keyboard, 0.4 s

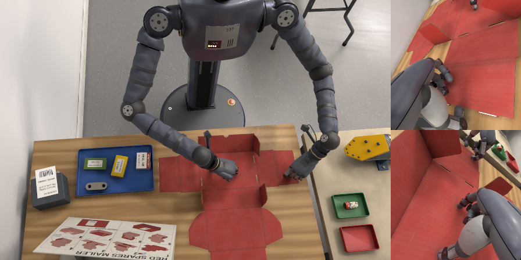R 173 1368 429, 1 100 -2, 100 -1 -8, 60, tips 15 -6 124, 13 94 125, 6 43 73, -9 40 65, -21 39 59. L 460 1385 439, -5 100 -6, 77 8 63, 30, tips 14 -15 107, 16 -78 107, 6 -44 74, -10 -41 66, -22 -40 60. Base. Camera 1383, 3 91 41, 100 -4 0

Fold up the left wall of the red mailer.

R> d1 x15 middle 0 0 -1 ring -1 0 0 L> d1 r5 s1 x16 thumb 2 -1 -1
